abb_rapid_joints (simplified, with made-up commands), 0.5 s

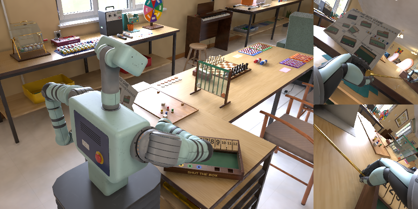R joints 62 9 -78 82 47 -69 76, 421 141 38, -1 1 -100, 79 62 0, 0, tips 13 37 104, 20 44 105, 6 43 105. L joints -9 83 -78 95 46 92 44, 195 431 46, 60 -77 -21, -79 -61 0, 16, tips 13 -26 104, 20 -55 105, 6 -54 105. Torso joints 303. Base. Camera -421 -702 973, 59 63 -50, 73 -68 1
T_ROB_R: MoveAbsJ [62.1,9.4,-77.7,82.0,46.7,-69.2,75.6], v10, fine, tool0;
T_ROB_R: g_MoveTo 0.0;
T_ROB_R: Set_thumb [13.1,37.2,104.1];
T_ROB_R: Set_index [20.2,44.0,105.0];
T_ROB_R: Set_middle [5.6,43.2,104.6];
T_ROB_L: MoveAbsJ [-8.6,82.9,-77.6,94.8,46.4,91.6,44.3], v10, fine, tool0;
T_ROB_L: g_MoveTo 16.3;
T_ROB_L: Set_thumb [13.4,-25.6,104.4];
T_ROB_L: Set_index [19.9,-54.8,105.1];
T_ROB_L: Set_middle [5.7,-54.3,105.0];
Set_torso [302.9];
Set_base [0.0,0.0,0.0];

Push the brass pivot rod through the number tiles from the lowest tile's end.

T_ROB_R: MoveAbsJ [62.0,10.8,-77.5,82.3,47.1,-68.2,74.5], v30, fine, tool0;
T_ROB_R: Set_thumb [13.0,43.0,102.0];
T_ROB_R: Set_index [19.3,40.7,103.8];
T_ROB_R: Set_middle [5.3,40.6,103.3];
T_ROB_L: MoveAbsJ [-8.0,82.7,-77.3,96.3,47.7,90.0,43.5], v30, fine, tool0;
T_ROB_L: g_MoveTo 1.8;
T_ROB_L: Set_thumb [14.8,-32.5,102.5];
T_ROB_L: Set_index [19.3,-51.0,104.2];
T_ROB_L: Set_middle [5.6,-52.5,104.3];
